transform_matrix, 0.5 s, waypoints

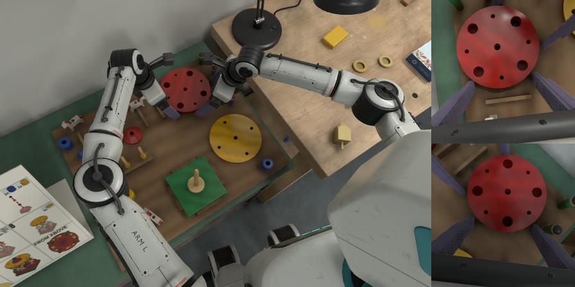R 614 64 30, 23 31 -92, 79 -61 0, 116. L 638 192 29, 8 -28 -96, -97 -26 0, 116. Base. Camera 177 234 871, 31 -17 -94, -31 -95 7
right matrix: 0.562 0.793 0.235 0.614 0.731 -0.609 0.308 0.064 0.387 -0.001 -0.922 0.030; gripper: 0.116
left matrix: 0.244 -0.967 0.076 0.638 -0.926 -0.255 -0.279 0.192 0.289 -0.002 -0.957 0.029; gripper: 0.116
base: 0.000 0.000 0.000

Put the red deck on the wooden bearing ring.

right matrix: 0.562 0.793 0.235 0.616 0.731 -0.609 0.307 0.073 0.387 -0.001 -0.922 0.032
left matrix: 0.245 -0.967 0.076 0.637 -0.926 -0.257 -0.278 0.182 0.288 -0.002 -0.958 0.030
